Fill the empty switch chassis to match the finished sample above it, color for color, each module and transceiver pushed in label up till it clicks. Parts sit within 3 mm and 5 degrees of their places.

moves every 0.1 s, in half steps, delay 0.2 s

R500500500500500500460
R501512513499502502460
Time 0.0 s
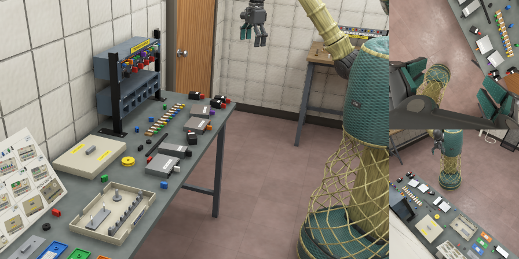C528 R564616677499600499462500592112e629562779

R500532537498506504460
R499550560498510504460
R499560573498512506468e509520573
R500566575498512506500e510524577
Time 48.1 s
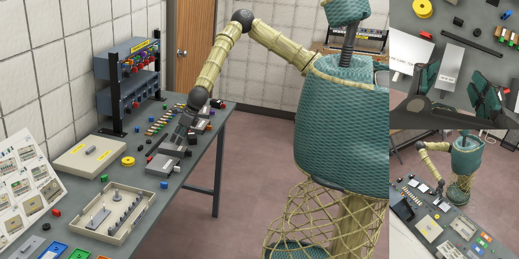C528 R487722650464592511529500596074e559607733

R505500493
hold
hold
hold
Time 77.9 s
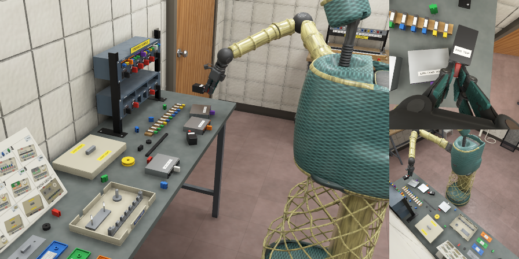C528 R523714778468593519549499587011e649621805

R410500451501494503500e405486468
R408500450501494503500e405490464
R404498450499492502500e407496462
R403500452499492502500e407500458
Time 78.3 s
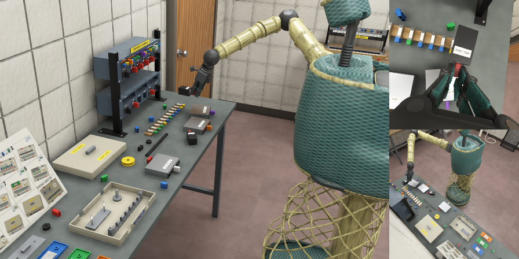C528 R506714769467593517545500590011e627616798

R403500452501492503500e408502454
R406500455501494503500e413506454
R412498462499494502500e424512458
R424498474e438516466
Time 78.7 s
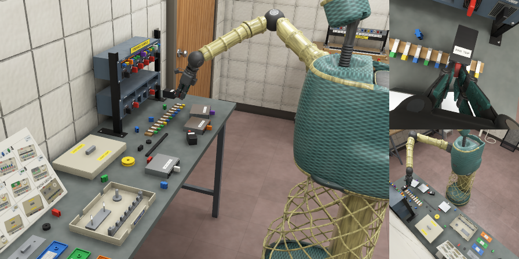C528 R482714757466593515539500592011e606616789

R441498485501496503500
R462500493
R477498497
R488498502
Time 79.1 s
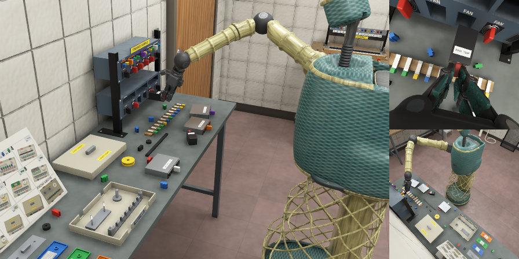C528 R467714751466593513536500593011e592618781

hold
hold
hold
hold
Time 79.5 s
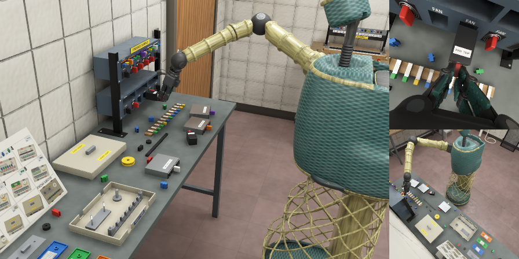C528 R462714751465593513535500594011e590619779

R493508501
R485516505
R483514506
R483504506
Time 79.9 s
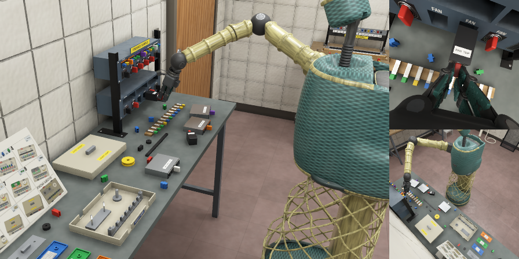C528 R461715751465593513535500594011e589620779

R484498507
R484496507e492512499
R488500504
hold
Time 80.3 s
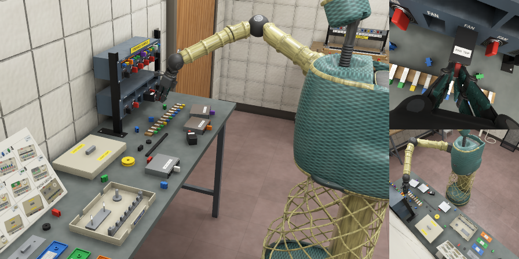C528 R458716752465593513535500594011e586621777

hold
hold
R481498505500502500500
R460498514
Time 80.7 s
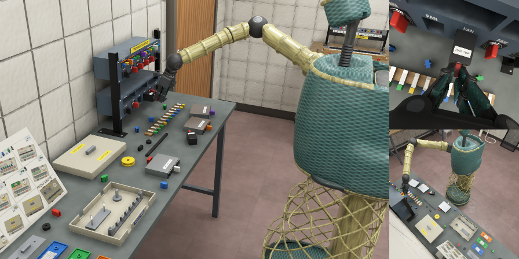C528 R457716753465593513535500594011e586623777

R447500519
R447500519e467526480
R452498517e471526482
R462500515
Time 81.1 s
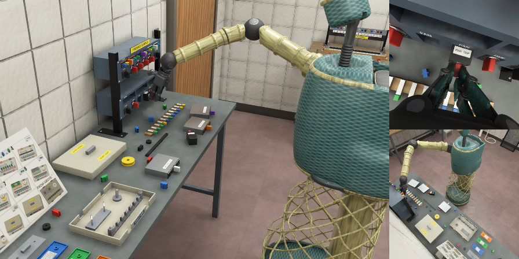C528 R448717756465593513536500593011e581625774

R467498512
R467498512
R466498514
hold
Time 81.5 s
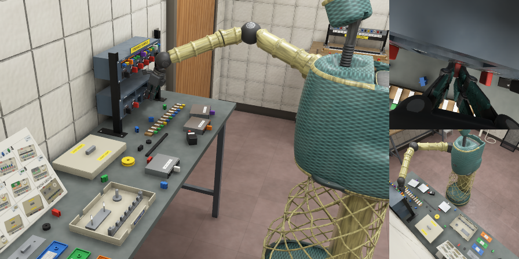C528 R443716758466593513535500593011e575630770

hold
R487500506
R504500500
R507500499e517494516
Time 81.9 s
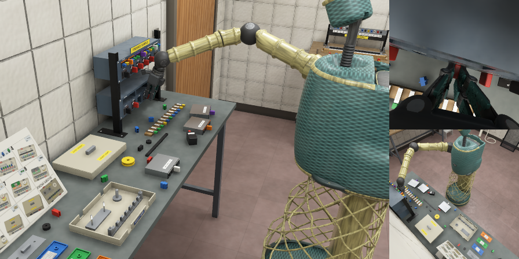C528 R442716758468594512536500593011e574631769

Re510498508
hold
hold
R505498498501500503516
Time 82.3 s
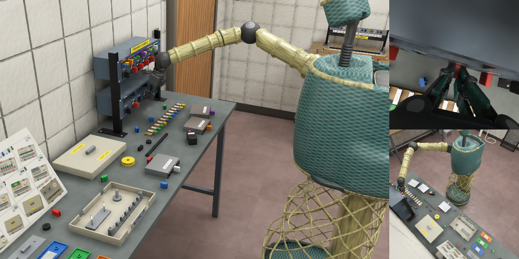C528 R442716758466593513536500593011e576629771

hold
R505498498
hold
R503500497
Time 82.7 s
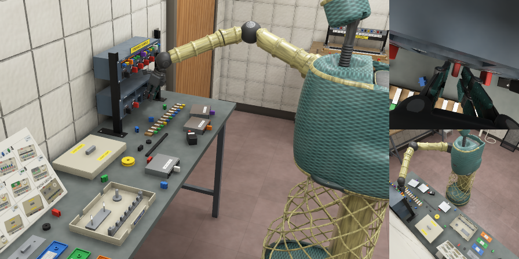C528 R443716758465593513535500593027e576629771

R526494489
R554486479500500500511e538470524
R576484468e550464531
R585492461500500500500e554466533
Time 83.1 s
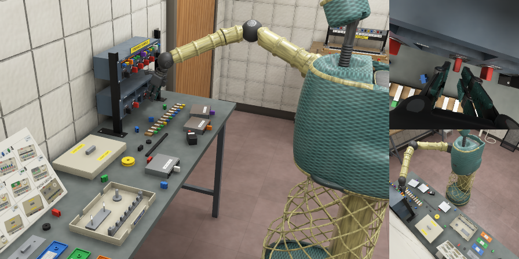C528 R447716756465593514536500593027e578627772

R584502457499500502500e551470529
R583508456e545470522
R583510454502498501500e542472519
R582510453502498501500e538478518
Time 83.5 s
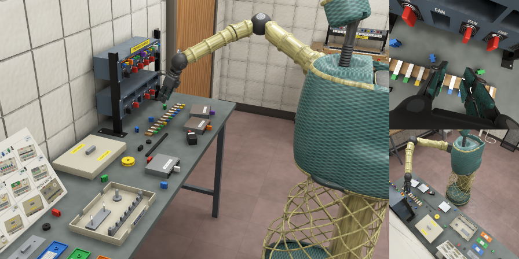C528 R462714749463592514536500593038e589619779

R582512453501500503500e535480514
R582512453e535482514
R583512454500500500500e534486516
R584510452499498502500e532488513
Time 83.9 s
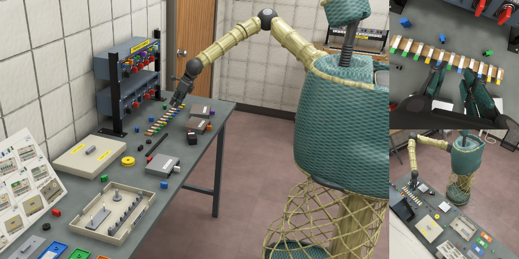C528 R482717738461591515535500594038e598614783

R587510451501498503500e532488513
R591512451e529494514
R592512449502500501500e523496512
R590514448501500503500e520498510
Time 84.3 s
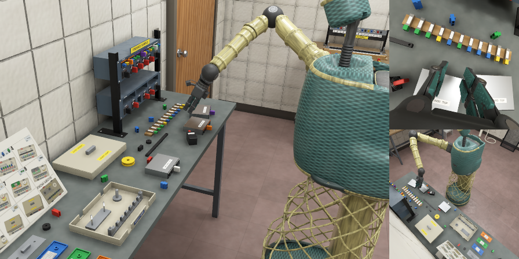C528 R501720728458590515534500594038e606611786

R584512452e516500509
R576510457499500502500
R559508466
R545506475500498500500
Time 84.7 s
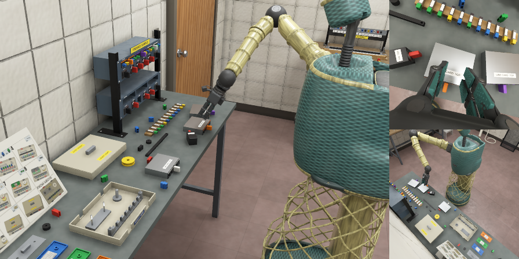C528 R520722717457589516534500594038e610610788

R526504485
R515502491
hold
R501500498
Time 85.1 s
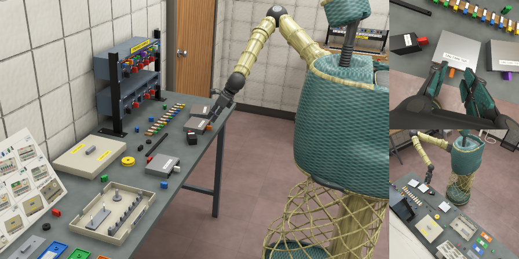C528 R528723713456588515533500594038e612610789

hold
hold
R501526498
R501552498
R500558500
